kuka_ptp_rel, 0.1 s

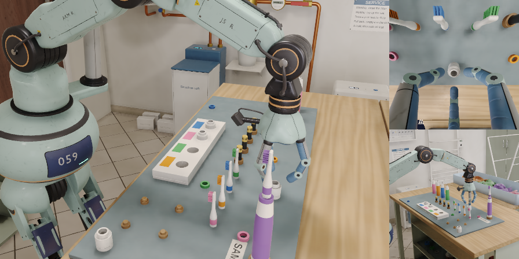R joints -14 50 59 -2 63 -66, 619 156 69, 0 0 -100, 17 99 0, 43, tips 0 -29 146, 26 15 146, -25 15 146. Torso joints 280. Base. Camera 910 -455 486, -58 69 -43, 76 65 0

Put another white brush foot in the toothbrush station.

PTP_REL {A1 0.08, A2 0.38, A3 0.31, A4 0.01, A5 -0.68, A6 -0.07}
GRIP(42.4)
